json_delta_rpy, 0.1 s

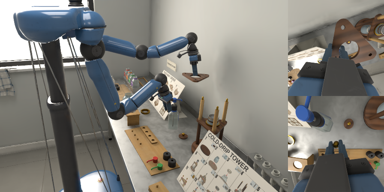R 531 -104 192, 30 8 -95, 24 -97 0, 19. L 736 -43 398, 18 -10 -98, -48 -88 0, 27. Base. Camera 5 -1253 824, 28 88 -40, 95 -30 1

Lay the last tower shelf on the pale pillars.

{"right": {"grip": 0.01}, "left": {"grip": 0.00}, "base": {"forward": 1.0, "left": -25.2, "turn_left": 0.0}}
